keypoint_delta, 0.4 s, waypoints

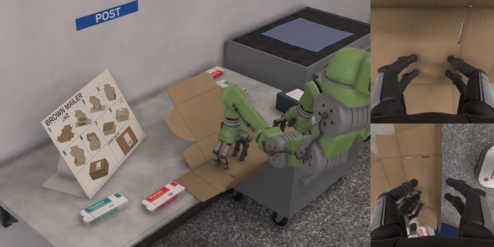R 348 1050 1652, -27 91 32, 59 42 -69, 56, tips 18 -36 146, 18 36 146, -18 35 146, -18 -36 146. L 162 1144 1668, 0 100 1, -76 0 -65, 60, tips 18 38 147, 18 -38 146, -18 -38 147, -18 38 147. Base. Camera 1161, 0 51 86, 100 0 0

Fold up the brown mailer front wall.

R508511477504502491479489524t500511500i500488500m500488500r500512500 L501509498504500501498500495t501500500i500500501m500500500r500501501 B500500500
